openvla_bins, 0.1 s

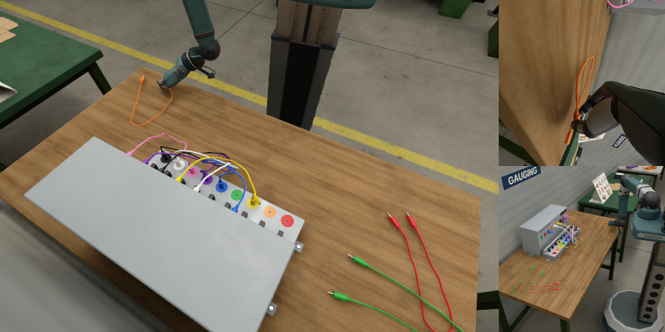R -335 -324 933, -70 -4 71, -52 72 -47, 1, tips 15 35 124, 16 58 125, 6 44 67. Camera 1447, -1 -55 -83

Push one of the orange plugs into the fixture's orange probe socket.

134 129 120 128 125 125 0 128 128 128 128 128 128 128 128 127
